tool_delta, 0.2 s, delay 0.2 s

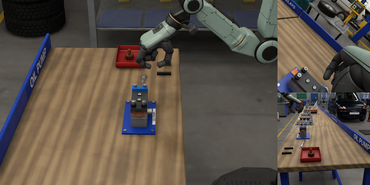R 41 825 1388, 0 100 -1, -99 -1 -15, 9, tips 22 36 129, 24 77 131, 8 52 89, -13 48 79. Base. Camera 1859, -1 56 83, 100 2 0

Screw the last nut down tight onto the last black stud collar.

R497497496501500502499t500500500i500500500m500500500r500501500 B500500500
